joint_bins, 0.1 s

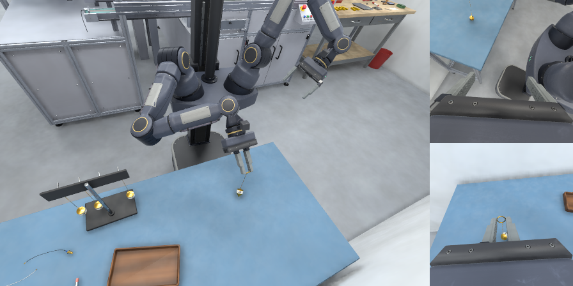R joints 33 98 90 112 28 -89 61, 585 -53 158, 81 9 -58, 11 -99 0, 19. L joints 23 -3 -18 117 22 76 63, 289 292 243, 13 -67 -73, -93 -34 14, 110. Torso joints 541. Camera 869 -320 724, -57 27 -77, 30 95 10

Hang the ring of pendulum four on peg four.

127 126 132 128 131 125 126 25 128 128 128 128 128 128 128 255 128
